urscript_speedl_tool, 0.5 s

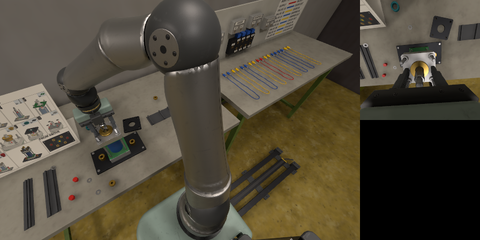R -287 490 351, 0 100 0, 84 0 54, 57. Base. Camera 678, 0 78 63, 100 0 0

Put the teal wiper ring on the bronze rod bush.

speedl(in_tool([0.100, -0.040, -0.095, 0.00, 0.00, -0.44]), a=5)
rq_move(143)
set_base([0.000, 0.000, 0.000])
